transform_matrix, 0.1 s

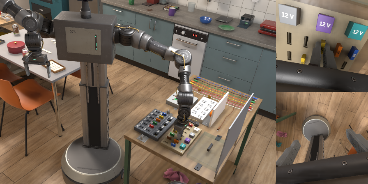R 379 -199 355, 0 0 -100, 0 -100 0, 110. L 400 639 15, 0 0 -100, 86 -51 0, 8. Base. Camera 1693 430 1169, -83 -4 -55, -9 99 6
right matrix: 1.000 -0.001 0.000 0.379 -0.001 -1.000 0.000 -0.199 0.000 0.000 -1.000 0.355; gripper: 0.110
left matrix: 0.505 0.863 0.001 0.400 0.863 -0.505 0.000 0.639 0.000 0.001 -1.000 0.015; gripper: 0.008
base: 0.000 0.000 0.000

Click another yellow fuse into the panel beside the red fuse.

right matrix: 1.000 -0.001 0.000 0.378 -0.001 -1.000 0.000 -0.199 0.000 0.000 -1.000 0.355
left matrix: 0.502 0.865 0.002 0.400 0.865 -0.502 0.000 0.639 0.001 0.002 -1.000 0.022; gripper: 0.000
